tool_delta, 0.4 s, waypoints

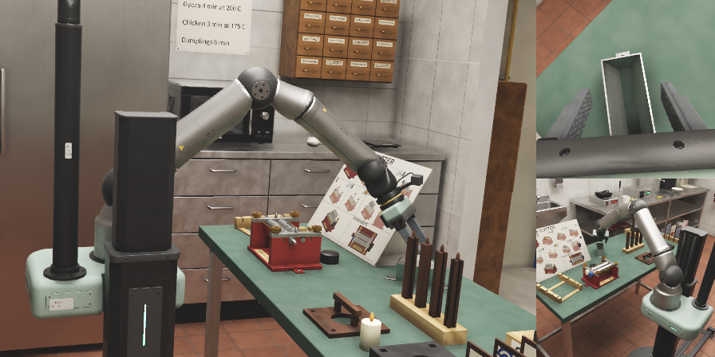R 408 459 1691, 58 79 -21, -41 5 -91, 72. Camera 1407, 1 18 98, 100 -7 0

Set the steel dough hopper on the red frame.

R502499511501502490500
